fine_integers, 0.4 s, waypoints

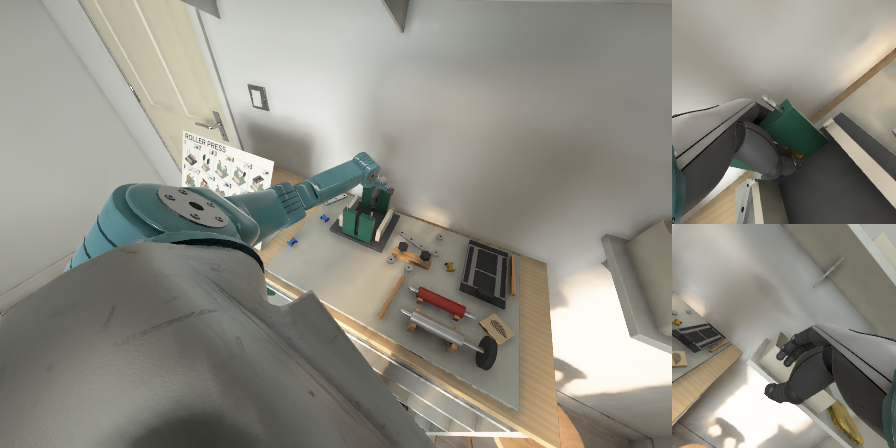R 449 -291 1183, 43 20 -88, 80 38 47, 40, tips 15 19 124, 24 74 126, 6 74 125. L 589 463 951, 0 -2 -100, -92 -38 0, 30, tips 15 -24 124, 24 -68 125, 7 -69 125. Base. Head 51 47. Camera 79 62 1502, 43 53 -73, 78 -62 0
44922,-29077,118271,15100,23766,5946,4033,1535,1897,12437,2363,7425,12553,608,7435,12523,58851,46279,95078,26011,-17430,183,2959,1528,-2372,12417,2402,-6798,12526,667,-6865,12490,0,0,0,8974,8208

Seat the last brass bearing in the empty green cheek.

44919,-29077,118242,15101,23766,5945,4022,1524,1836,12450,2360,7432,12550,605,7383,12539,58817,46302,97482,26010,-17423,181,3456,1535,-2120,12421,2402,-7198,12526,665,-7081,12490,-1,2,-2,8971,8209
